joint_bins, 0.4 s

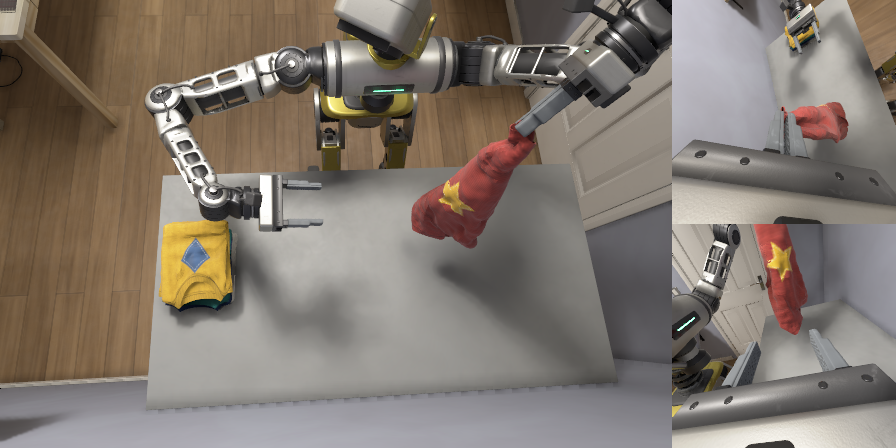R joints 68 79 -58 109 -18 63 -72, 384 -188 1116, 2 98 -18, 100 -3 0, 69. L joints 138 28 -64 59 -60 106 -69, 383 115 1421, 34 -59 -73, -66 41 -63, 4. Torso joints 362. Base. Camera 639 -195 1902, -26 6 -96, 8 100 4

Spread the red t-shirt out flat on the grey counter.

128 128 128 128 128 128 128 161 134 122 126 126 117 138 98 8 128 128 128 128
